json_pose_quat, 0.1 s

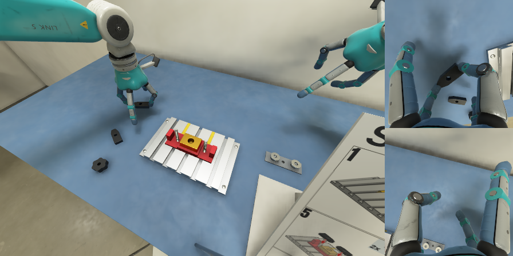R 433 -376 164, 49 -11 -86, -77 -52 -37, 43, tips 0 -28 123, 93 0 112, 0 28 123, -96 0 109. L 506 124 47, 0 1 -100, -9 -100 -1, 48, tips 0 31 123, 78 0 121, 0 -31 123, -79 0 120. Base. Head -6 52. Camera 151 -8 354, 61 -6 -79, -10 -99 0
{"right": {"position": [0.433, -0.376, 0.164], "rotation": [0.079, -0.834, 0.486, -0.248], "gripper": 0.043, "thumb": [0.000, -0.028, 0.123], "index": [0.093, 0.000, 0.112], "middle": [0.000, 0.028, 0.123], "ring": [-0.096, 0.000, 0.109]}, "left": {"position": [0.506, 0.124, 0.047], "rotation": [0.004, -0.999, 0.047, 0.000], "gripper": 0.048, "thumb": [0.000, 0.031, 0.123], "index": [0.078, 0.000, 0.121], "middle": [0.000, -0.031, 0.123], "ring": [-0.079, 0.000, 0.120]}, "base": [0.000, 0.000, 0.000], "head": [-0.103, 0.908]}

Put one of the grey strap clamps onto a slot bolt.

{"right": {"index": [0.096, 0.000, 0.108], "ring": [-0.095, 0.000, 0.109]}, "left": {"position": [0.479, 0.096, 0.078], "rotation": [0.004, -0.997, 0.077, 0.000], "gripper": 0.034, "thumb": [0.000, 0.014, 0.117], "index": [0.075, 0.000, 0.122], "middle": [0.000, -0.007, 0.114], "ring": [-0.075, 0.000, 0.122]}}
